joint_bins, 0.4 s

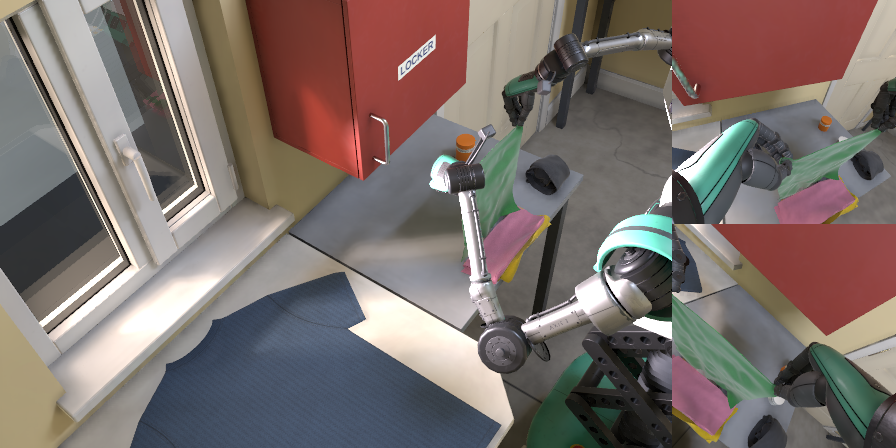R joints 107 50 -79 115 75 -85 57, 495 -118 1065, -7 0 -100, 99 13 -7, 0, tips 15 41 125, 21 52 126, 4 47 125, -12 47 122, -27 49 109. L joints 47 35 -14 118 65 -90 53, 496 109 1062, -11 -61 -78, -99 9 7, 0, tips 15 -42 122, 21 -55 125, 4 -56 124, -12 -52 122, -28 -54 109. Torso joints 232. Base. Camera -88 1105 2169, 48 -48 -73, -77 -63 -9

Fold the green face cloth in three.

123 132 126 136 127 128 133 0 128 128 128 128 128 128 128 128 128 128 128 128 128 128 128 116 131 130 136 128 130 130 0 128 128 128 128 128 128 128 128 128 128 128 128 128 128 128 128 128 128 128
